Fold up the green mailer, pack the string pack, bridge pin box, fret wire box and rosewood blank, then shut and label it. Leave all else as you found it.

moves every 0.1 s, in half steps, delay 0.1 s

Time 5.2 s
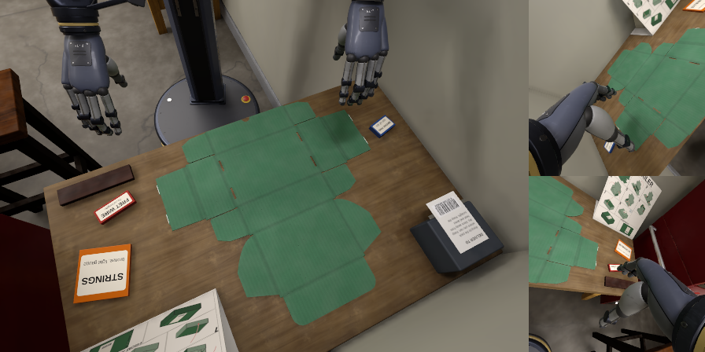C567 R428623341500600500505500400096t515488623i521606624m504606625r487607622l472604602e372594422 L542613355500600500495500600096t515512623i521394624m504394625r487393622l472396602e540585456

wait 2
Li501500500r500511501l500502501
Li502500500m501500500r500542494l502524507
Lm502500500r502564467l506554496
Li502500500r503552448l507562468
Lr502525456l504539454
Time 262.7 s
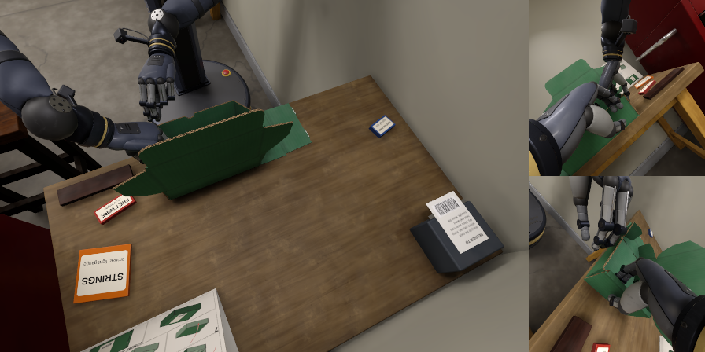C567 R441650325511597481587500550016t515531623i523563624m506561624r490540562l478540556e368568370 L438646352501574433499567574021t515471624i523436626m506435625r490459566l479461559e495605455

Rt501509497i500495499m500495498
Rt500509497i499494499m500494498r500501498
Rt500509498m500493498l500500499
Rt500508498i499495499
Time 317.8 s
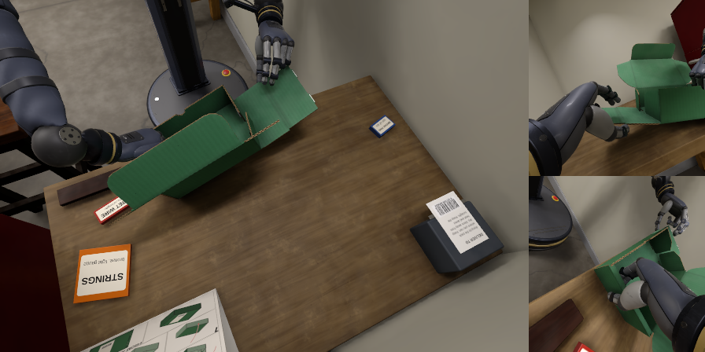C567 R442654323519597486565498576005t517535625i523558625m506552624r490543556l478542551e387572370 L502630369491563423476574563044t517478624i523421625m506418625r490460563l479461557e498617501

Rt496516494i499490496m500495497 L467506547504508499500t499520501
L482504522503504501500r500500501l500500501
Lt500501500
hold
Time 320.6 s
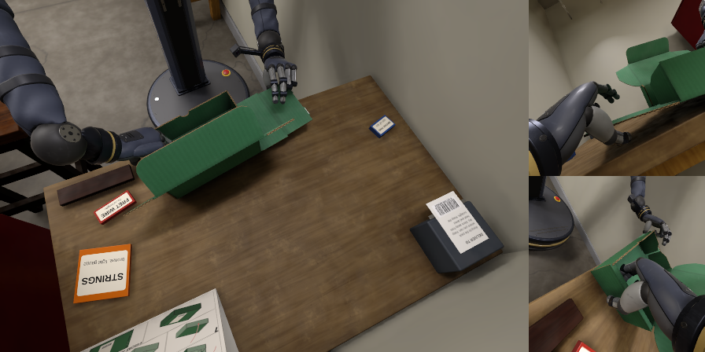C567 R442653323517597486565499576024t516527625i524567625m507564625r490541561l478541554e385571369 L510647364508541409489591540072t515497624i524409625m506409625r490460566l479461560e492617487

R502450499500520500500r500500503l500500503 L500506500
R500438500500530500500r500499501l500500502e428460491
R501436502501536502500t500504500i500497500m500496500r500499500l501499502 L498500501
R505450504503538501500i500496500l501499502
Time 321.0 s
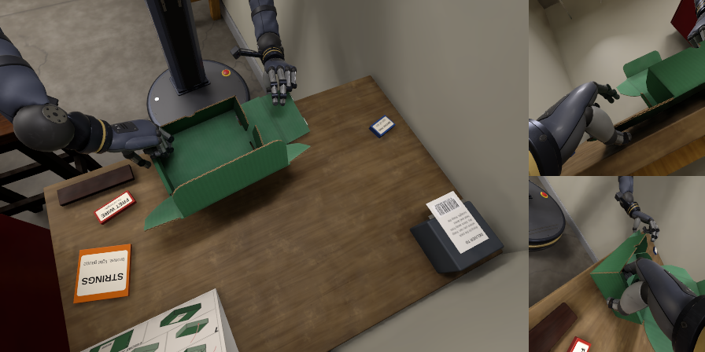C567 R442644323515597483575500566029t515525625i523569625m507569625r490541566l478540558e374566368 L510648364508541409489591540072t515497624i524409625m506409625r490460566l479461560e492617486

R508470504504538499500t500502500i500501500m500499500
R512482504507540503500t500506499i500498500m500498499r500500499l500500499
R518486505509542503500t500501500m500499500r500501500l501500500
R526490509514544503500t500504499m500497500r500500499e498480494
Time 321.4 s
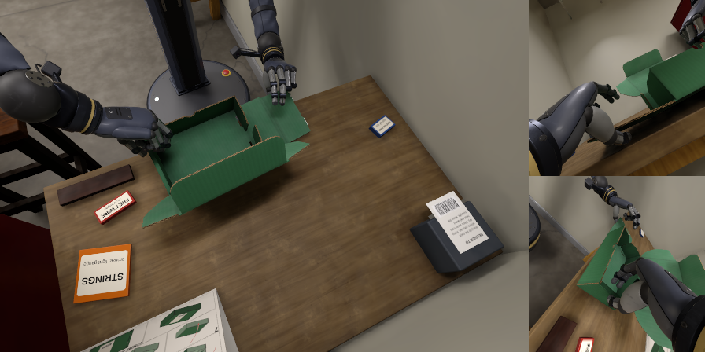C567 R443636324508598483591500542023t515529624i523567625m507566625r490540566l479539559e364560368 L510648364508541409489591540072t515497624i524409625m506409625r490460566l479461560e492617486

R527492511517546503500t500498500m500500501r500500501l500500501
R531492510518548505500m500501500
R533494509518548505500
R533496509516546501500
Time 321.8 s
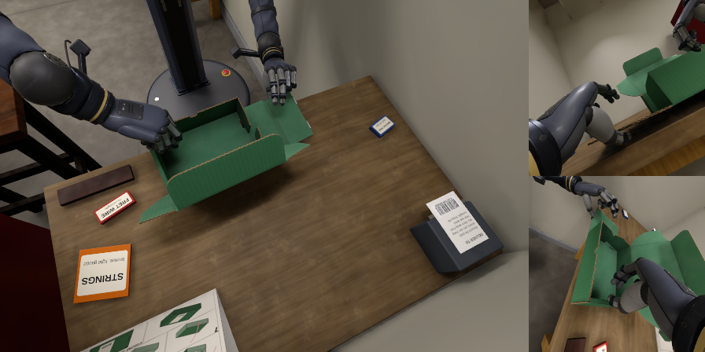C567 R449634326501600493600500508020t515530624i523565625m507564626r490540566l479539560e365556367 L510648364508541409489591540072t515497624i524409625m506409625r490460566l479461560e492617486

R531498510513546501500
R527500511510544500500e519468489
R526502509509544499500
R527506508508544497500
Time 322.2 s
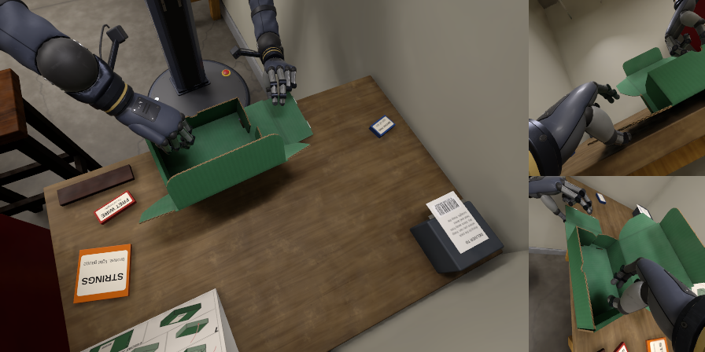C567 R455634328499600503597502474021t515529624i523565625m507565625r490540567l478539560e369551364 L510648364508541409489591540072t515497624i524409625m506409625r490460566l479461560e492617486

R526510509508544497500
R526512509507546495500
R527516511507546493500
R528520510505548494500
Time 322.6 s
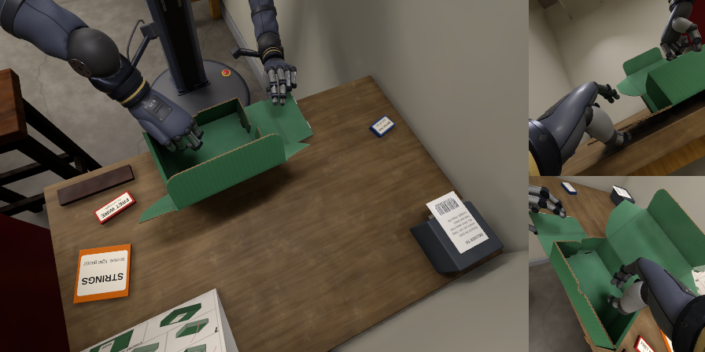C567 R461635330503600508583502444021t515529624i523565625m507565625r490540567l478539560e374547363 L510648364508541409489591540072t515497624i524409625m506409625r490460566l479461560e492617486

R528522510504550492500
R527524508502550492500
R526524506502546492500e520548511
R518514505500530493500
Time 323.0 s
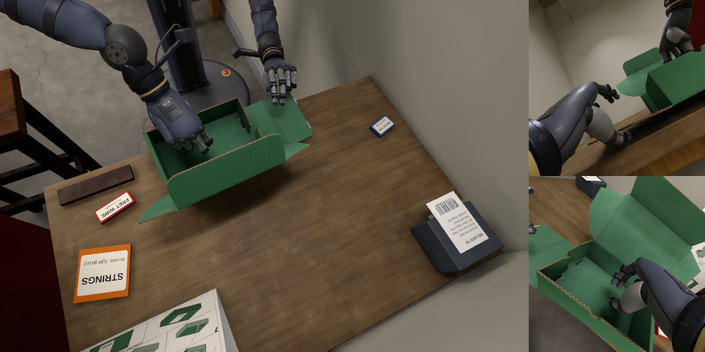C567 R467640333512599509558500419021t515529624i523565625m507565625r490540567l478539560e377557365 L510648364508541409489591540073t515497624i524409625m506409625r490460566l479461560e492617486

hold
hold
hold
hold
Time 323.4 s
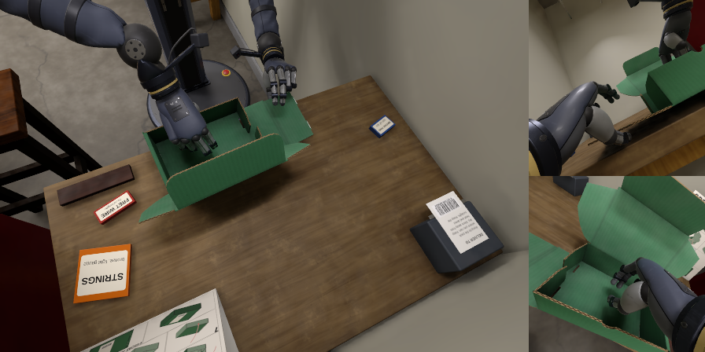C567 R470642333516598507547499412021t515529624i523565625m507565625r490540567l478539560e379560366 L510648364508541409489591540072t515497624i524409625m506409625r490460566l479461560e492617486

hold
L499498503
hold
hold
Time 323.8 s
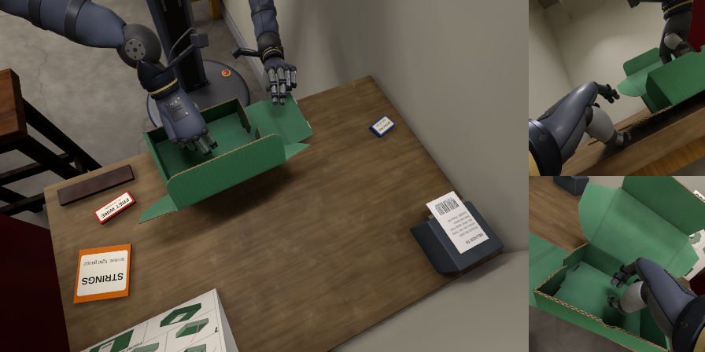C567 R470642333516598507547499412021t515529624i523565625m507565625r490540567l478539560e379560366 L510648364508541409489591540072t515497624i524409625m506409625r490460566l479461560e492617487

hold
R503520501
R504540502497502499500
R504546502
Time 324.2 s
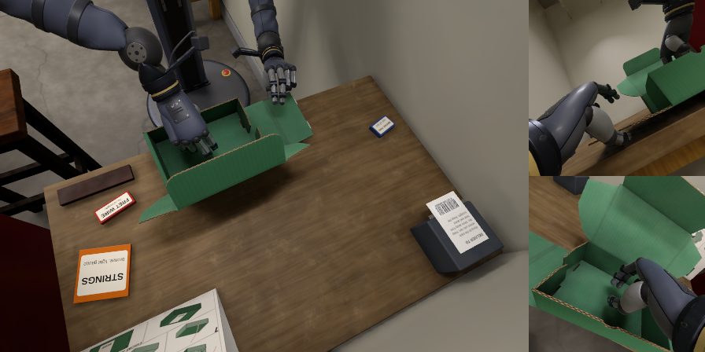C567 R470645333516598507547499412021t515529624i523565625m507565625r490540567l478539560e379561366 L510648364508541409489591540072t515497624i524409625m506409625r490460566l479461560e492617487

R503540501
R503534501
R501528502497502499500
R499522503
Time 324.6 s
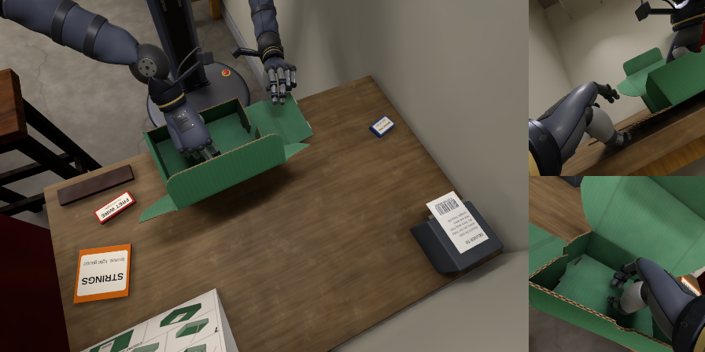C567 R471653333517598506546498411021t515529624i523565625m507565625r490540567l478539560e382567368 L510648364508541409489591540073t515497624i524409625m506409625r490460566l479461560e492617487

R500520500500500500500e508506502
R499520498
R499518498
R498516501
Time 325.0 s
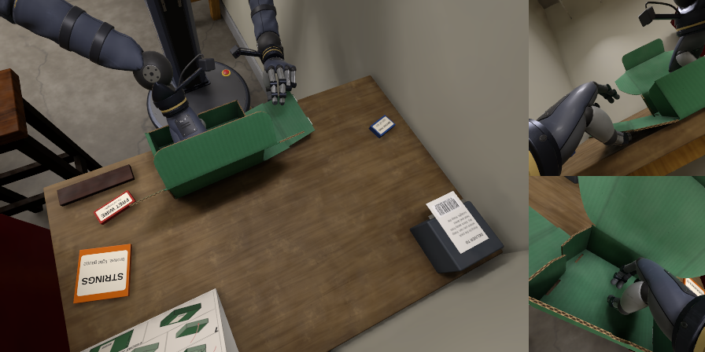C567 R471657333517598505546497411021t515528624i523565625m507564624r490540567l478539560e384570369 L510648364508541409489591540073t515498624i524409625m506409625r490460566l479461560e492617487

R497520502 L500500500
R498524501t500505499i500498500m500499500r500500498l501500499
Rt500509498i500496499m499497499r500500497l501500497
Rt501512497i500495499m499495499
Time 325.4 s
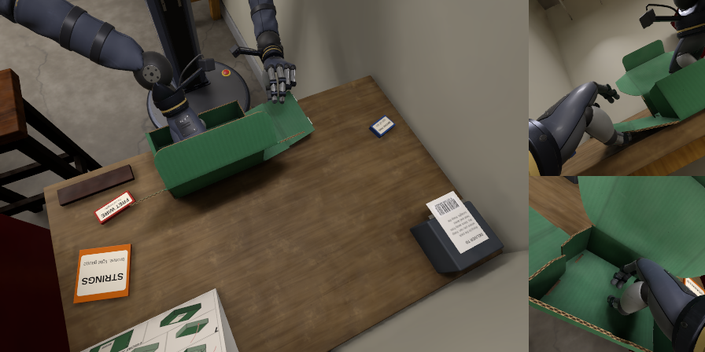C567 R471657333517598505546497411020t515529624i523564625m507564624r490540566l479539559e384570369 L510648365508540409489591539073t515498624i524409625m506409625r490460566l479461560e492617487

Rr500500497l501500497
Rr500500497l501501497 Lt501498501
R497522499t500504500m500499501r500500497
Rt500498501i500501500m500503502r500500497l500500498
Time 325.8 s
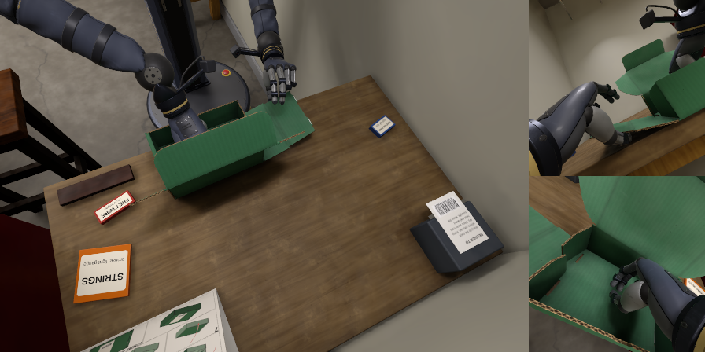C567 R472658333517598505546496411005t516539621i523559624m506558621r490540562l479539555e384571369 L510648365508541409489591540074t515498624i524409625m506409625r490460566l479461560e492617487

Rt499495502i500503501m501505503r500500497l500500498 L499498498
Rt499493502i500503501r500501498l500501499 L502496503493502500500
Ri500503501r500502500l500501500 L506492508484506499500
Rt499492503r500501502l500500502 L507488507483506497500t500498500
